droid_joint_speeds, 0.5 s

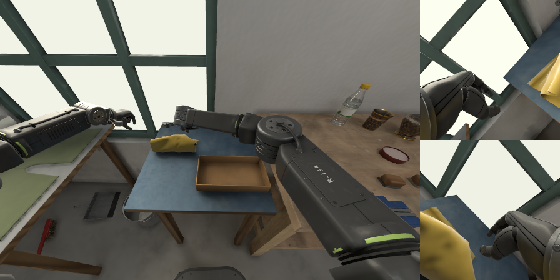R joints 88 -2 -98 60 -137 62 -106, 675 85 125, 22 -2 -97, 97 5 22, 12, tips 13 22 104, 12 57 105, 5 36 62, -8 34 56, -18 32 50. L joints 92 55 -102 72 86 -31 8, 688 351 135, 23 -2 -97, -95 22 -23, 12, tips 13 -22 104, 13 -57 105, 5 -37 62, -9 -34 55, -18 -34 49. Torso joints 671. Base. Camera 138 -1 546, 73 -3 -69, -4 -100 0

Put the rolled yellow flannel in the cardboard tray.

[0.00, 0.00, 0.00, 0.01, 0.00, 0.01, 0.01, 0.85, 0.000, 0.000, 0.000, 0.000, 0.000, 0.000, 0.000, 0.000, 0.000, 0.000, 0.000, 0.000, 0.000, 0.000, 0.000, 0.00, 0.01, 0.00, 0.01, 0.00, 0.00, 0.00, 0.85, 0.000, 0.000, 0.000, 0.000, 0.000, 0.000, 0.000, 0.000, 0.000, 0.000, 0.000, 0.000, 0.000, 0.000, 0.000, 0.000, 0.000, 0.000, 0.000]
